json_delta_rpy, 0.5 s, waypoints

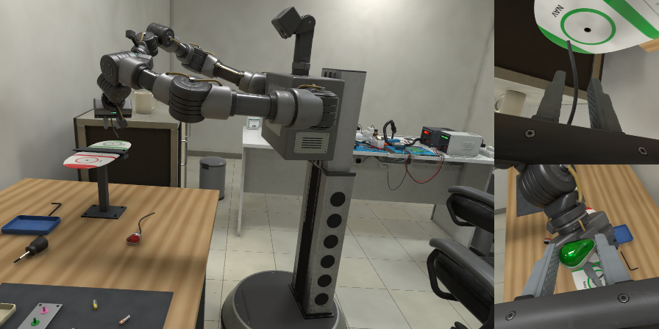R 653 -8 439, 28 79 -55, 96 -26 11, 42. L 700 -9 282, 19 -70 -69, 96 27 0, 26. Base. Camera 466 1199 525, -19 -94 -30, -98 18 7

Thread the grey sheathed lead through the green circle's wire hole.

{"right": {"position": {"x": 0.0, "y": 0.2, "z": 0.0}, "grip": 0.29}, "left": {"position": {"x": 0.2, "y": 0.0, "z": 0.7}, "rotation": {"roll": 0.0, "pitch": -0.1, "yaw": 0.0}, "grip": 0.00}}
